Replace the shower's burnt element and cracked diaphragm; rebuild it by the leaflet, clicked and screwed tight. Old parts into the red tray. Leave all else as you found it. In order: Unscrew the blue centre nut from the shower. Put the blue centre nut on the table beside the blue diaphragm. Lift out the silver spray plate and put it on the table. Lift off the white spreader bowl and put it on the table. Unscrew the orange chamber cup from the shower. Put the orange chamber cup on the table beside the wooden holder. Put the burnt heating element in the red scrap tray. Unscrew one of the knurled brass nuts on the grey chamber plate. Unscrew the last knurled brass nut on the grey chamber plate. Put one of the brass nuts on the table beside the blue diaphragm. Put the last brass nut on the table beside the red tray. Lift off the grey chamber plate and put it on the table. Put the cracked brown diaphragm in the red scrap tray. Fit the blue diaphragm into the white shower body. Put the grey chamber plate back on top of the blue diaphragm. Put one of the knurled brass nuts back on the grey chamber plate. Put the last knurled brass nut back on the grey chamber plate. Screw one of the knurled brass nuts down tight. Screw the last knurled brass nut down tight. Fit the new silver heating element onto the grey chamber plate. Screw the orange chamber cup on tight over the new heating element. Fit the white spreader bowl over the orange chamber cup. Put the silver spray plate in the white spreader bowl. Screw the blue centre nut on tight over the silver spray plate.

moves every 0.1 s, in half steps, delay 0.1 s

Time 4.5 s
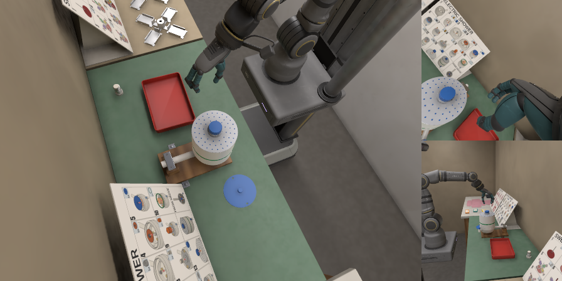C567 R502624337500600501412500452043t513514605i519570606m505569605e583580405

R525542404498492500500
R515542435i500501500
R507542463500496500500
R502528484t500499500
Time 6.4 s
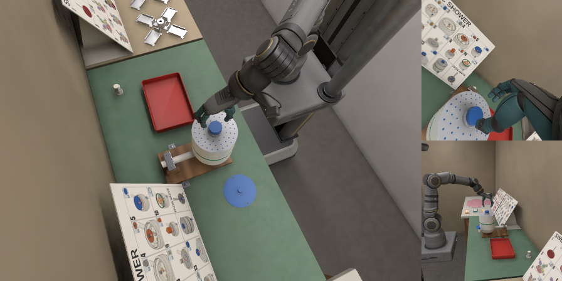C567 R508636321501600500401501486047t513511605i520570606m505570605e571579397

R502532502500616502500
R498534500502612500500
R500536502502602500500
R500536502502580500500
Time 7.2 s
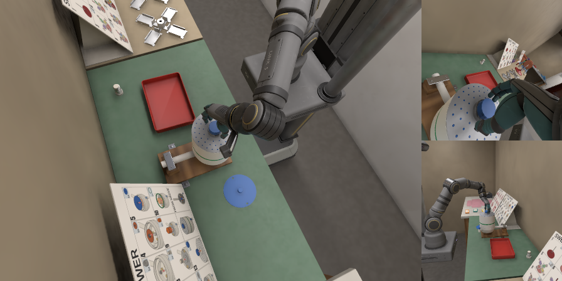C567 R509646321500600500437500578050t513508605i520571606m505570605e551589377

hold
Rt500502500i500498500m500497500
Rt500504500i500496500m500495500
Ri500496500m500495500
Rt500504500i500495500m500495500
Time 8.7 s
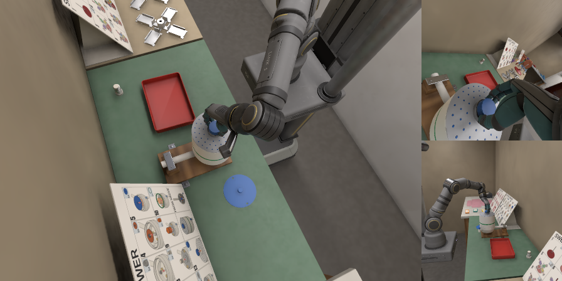C567 R509646321500600500437500578028t513519604i520559605m506560605e551590377

R500498500500470500500i498488497m499490497
R498498502500448500500i498487497
R498498502498432500500
R500498500498424500500
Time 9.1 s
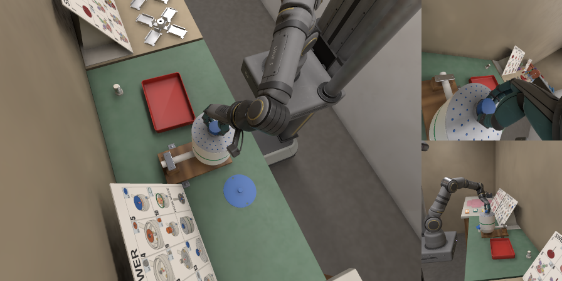C567 R509646321500600500423500563028t516519604i520560606m504559605e553587380

R500498502500422500500
R502496502500422500500t495518495
R499496504500422500500
R499498504500420500500t490517495m501492498
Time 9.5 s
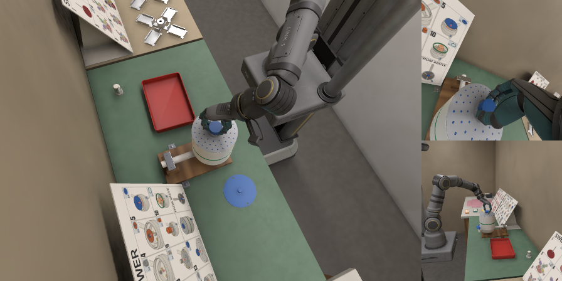C567 R509647321500600500402500521024t520521604i520558606m504558605e561582389

R499498504500424500500
R499496504498448500500t489517495
hold
hold
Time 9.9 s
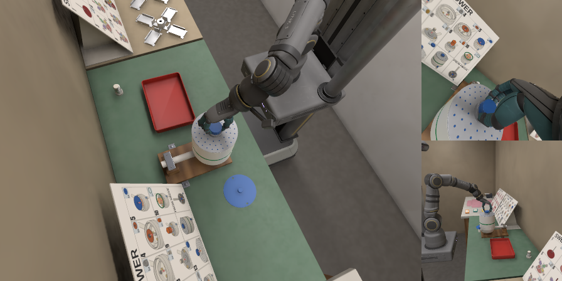C567 R509646321500600500402500481025t514521604i520557605m505560605e569580396

hold
R493498507500500498500t497513496i499493498m500492497
R489500507t499505499i500498499m500497499
R478500513t500499500i500501500m500501500
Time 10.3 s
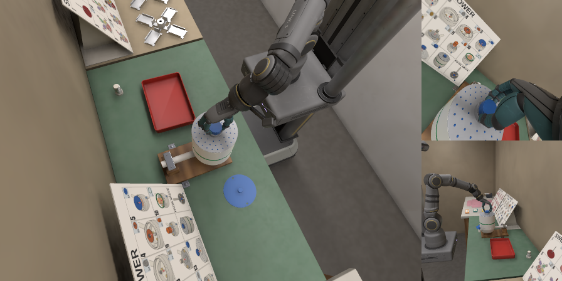C567 R509646321500600500402500480026t514520604i521557605m505560605e570579396

R465498519i500502500m500502500
R457500518t498501499i500503500m500503500
R454500512t497504499i500503500m500504500
R456500500t498506499i500507500m500506500
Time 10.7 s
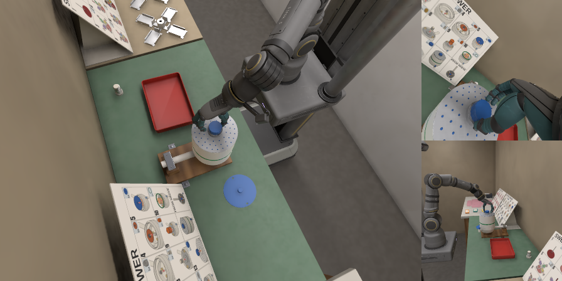C567 R505646323500600500402500480042t514506605i521559605m505562605e569580396

R457500488t501504500i499512500m500510500
R467500477t505502500i499513500m500510500
R478500469t509502501
R494500467t513502501i500504500m500503500
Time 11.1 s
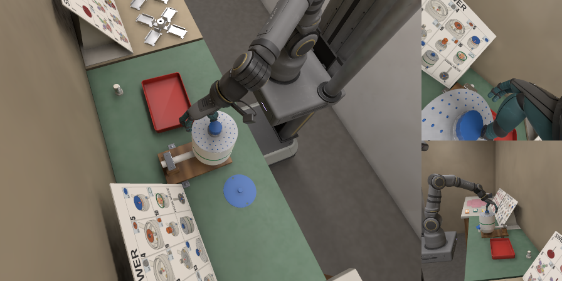C567 R498646322501600500402501479054t503505603i520572605m505572605e564580394

R507500467t516501502
R522500473t519497502
R531502482500502500500t520491502
R533504498t515485500
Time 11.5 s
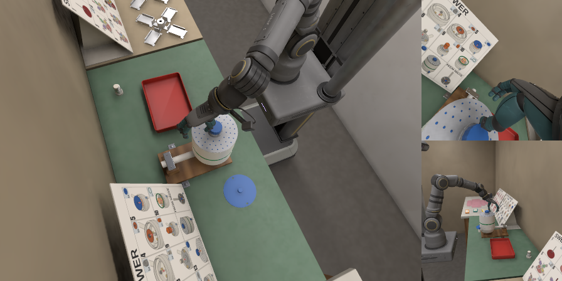C567 R498646317501600500402501479043t514518604i520574605m505574605e561581392

R526502514t505484499
R517500522t501489499
R509498525t499493499
R499500526t492499500
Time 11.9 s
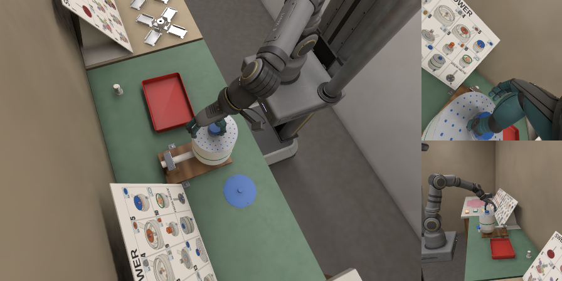C567 R503646319500600500402500480060t525501604i520574605m505574605e564580393

R489498525t491502501
R477498519t493504501
R470498514t491507501
R465500505t490510501
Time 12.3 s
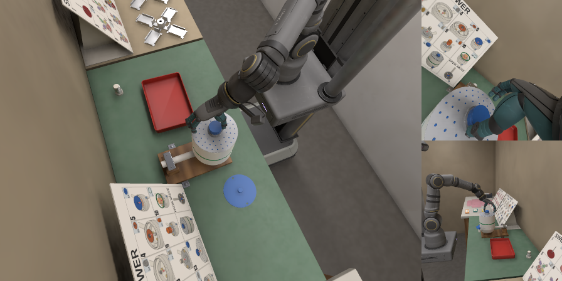C567 R502646322500600500402500480066t521495604i520574605m505574605e567580395

R462500495t489515501
R468500482t495518500
R482500471t503517501
R500498468t508513501
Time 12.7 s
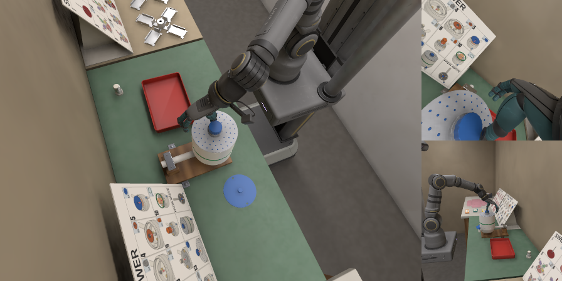C567 R497646322500600500402501479057t502504603i520574605m505574605e564580394

R512500469t511507501
R521500477t512500501
R528502488t512493501
R530502500t510487502
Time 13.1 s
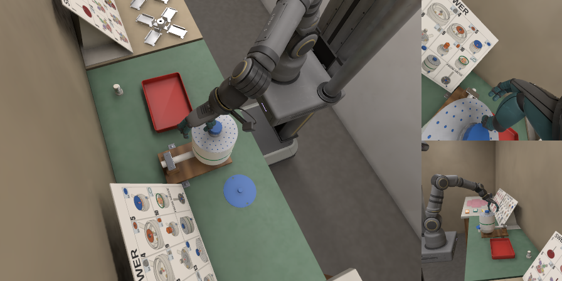C567 R498646317501600500402501480039t510522603i520574605m505574605e561581392

R529504510t507482502
R521504521t501479501
R512502530t495479500
R500500532t494484499
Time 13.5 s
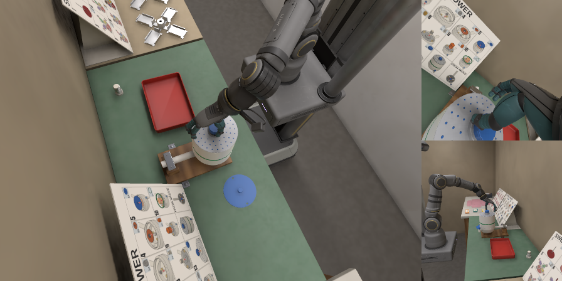C567 R503646318500600500402500480053t524508604i520574605m505574605e564581393

R488498531t491490499
R477500521t491496500
R472500512t492502500
R469500502t492506501
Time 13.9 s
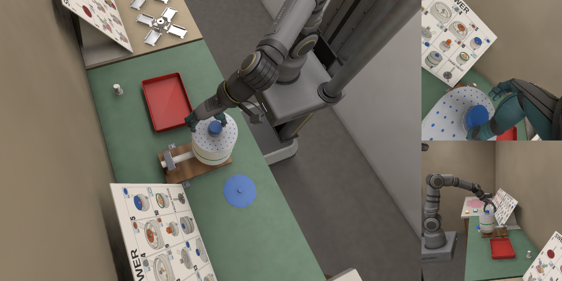C567 R502646322500600500402500480068t517493603i520574605m505574605e567580395

R469500492t493510501
R474500480t498512501
R484500472t504513501
R498500467t509511501
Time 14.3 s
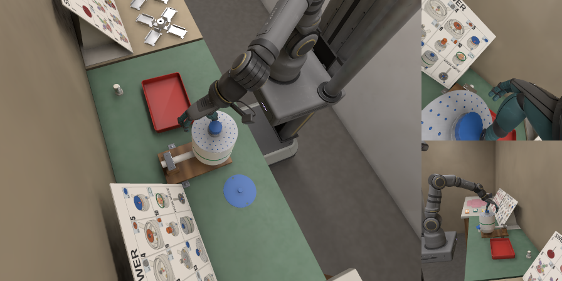C567 R498646322500600500402501479064t502498603i520574605m505574605e564580394

R510500469t513509501
R522502475t517503502
R531502482t517496502
R533504494t516489502
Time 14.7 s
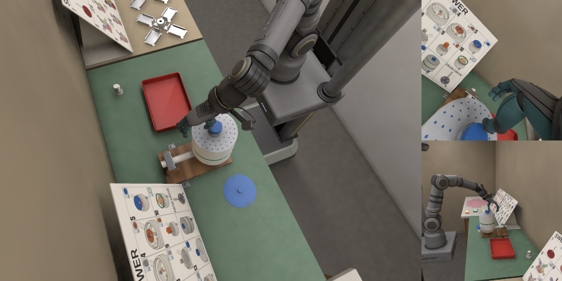C567 R497645318500600500402500479043t505518602i520574605m505574605e561581392

R533504509t511483502
R523504523t503480501
R512502530t499482500
R498500530t497488499
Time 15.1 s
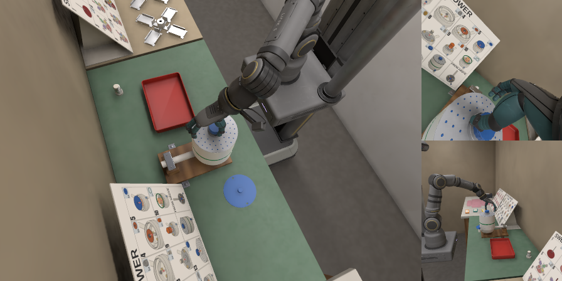C567 R503646318500600500402500480053t525509604i520574605m505574605e564580393

R486498526t495493499
R477498519t494498500
R472500510t491503501
R469500502t490507501
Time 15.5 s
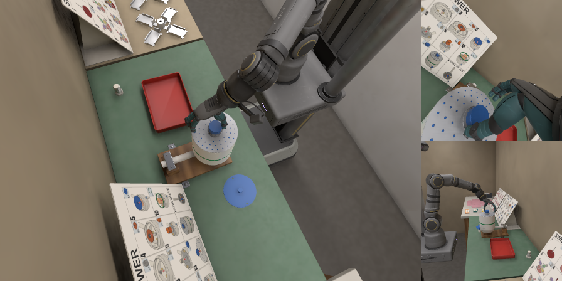C567 R502646322500600500402500480068t523493603i520574605m505574605e567580395

R467500493t490511501
R468500482t492515501
R478500471t500516501
R497500465t507514501
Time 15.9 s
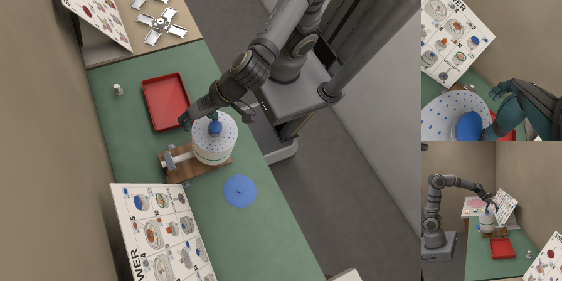C567 R497646322500600500402501479062t501500603i520574605m505574605e564580394

R510500469t512510501
R513500478t515504501
Rt515496501
Rt513490501
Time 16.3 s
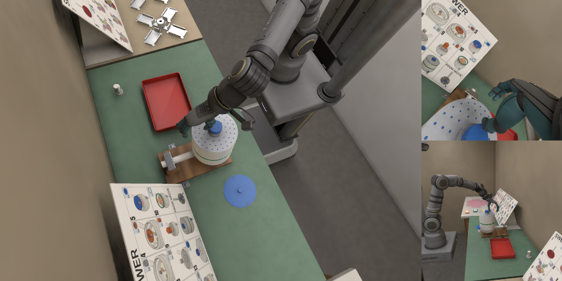C567 R497645317501600500402501479042t509519603i520574605m505574605e561581392

Rt508487501
Rt504485501
Rt500484501
Rt497484500
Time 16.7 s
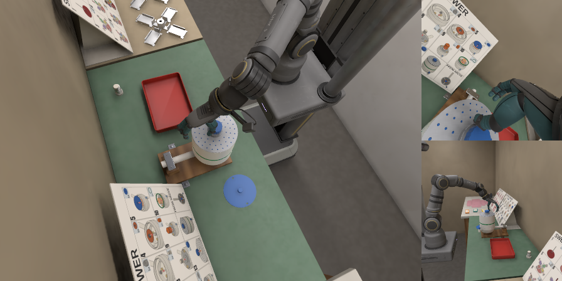C567 R498645317501600500402501480048t521513604i520574605m505574605e561581392

Rt495485500
Rt493486499
Rt492487499
Rt490489499
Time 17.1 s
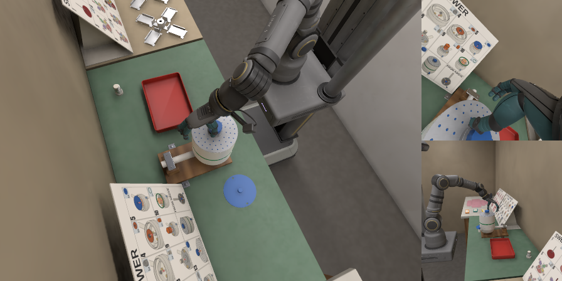C567 R498645316501600500402501480056t523505604i520574605m505574605e561581391

Rt489491499
R507502505t487493499
R518502502t486495498
R525500507t484496498
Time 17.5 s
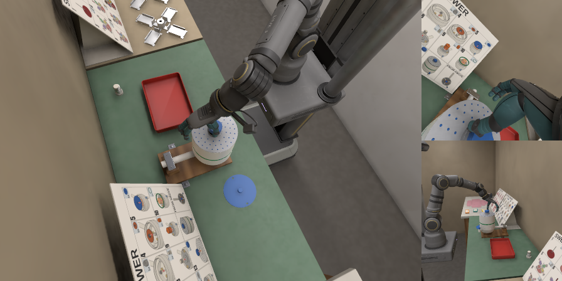C567 R499646316501600500402500481060t522501604i520574605m505574605e561581392

R526500514t482498498
R519500523t483501498
R510500528t485505498
R498498530t489508499
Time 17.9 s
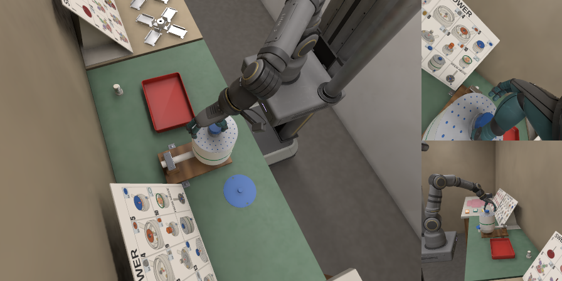C567 R504646318500600500402500480064t511497603i520574605m505574605e564581393

R486496528t492508499
R477498521t497507500
R472500512t501505500
R471500502t504503501
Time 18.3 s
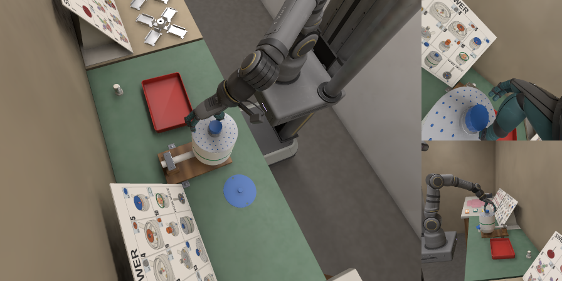C567 R502646323500600500402500480057t502504602i520574605m505574605e567580395

R473500492t506502501
R478498483t508502501
R487500476t509502501
R498500471t511501501
